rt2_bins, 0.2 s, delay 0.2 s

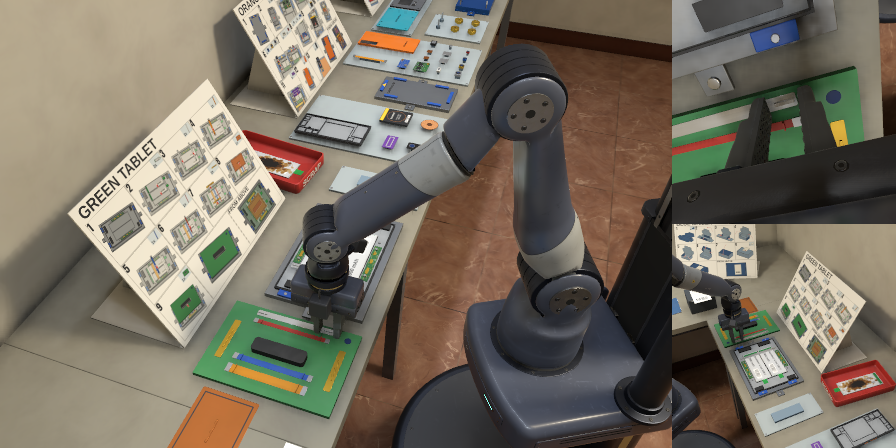R 434 -47 800, 0 0 -100, -87 49 0, 25. Camera 540 625 1673, -13 -72 -68, -98 18 0

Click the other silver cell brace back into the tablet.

0 128 128 128 128 128 128 252
